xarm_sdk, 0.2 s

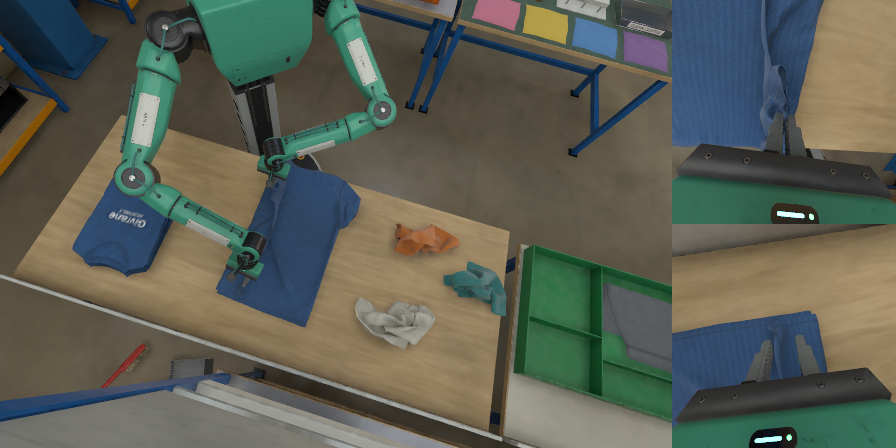R 653 -380 903, 13 -44 -89, -75 -63 20, 32. L 354 -112 933, -9 -9 -99, -69 -71 13, 5. Base. Camera 1006 -286 2123, -30 24 -93, 47 88 8
right.set_servo_cartesian([653.4, -380.1, 903.3, 167.2, -24.5, -44.5])
right.set_gripper_position(248)
left.set_servo_cartesian([353.8, -111.6, 932.6, 172.6, 0.0, -44.3])
left.set_gripper_position(35)
base.move(0.0, 0.0, 0.0)

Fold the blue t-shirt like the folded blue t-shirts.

right.set_servo_cartesian([658.5, -391.1, 889.1, 173.0, -23.5, -44.9])
right.set_gripper_position(302)
left.set_servo_cartesian([353.8, -111.8, 932.7, 172.8, 0.0, -44.4])
left.set_gripper_position(0)
base.move(0.0, -0.1, 0.0)
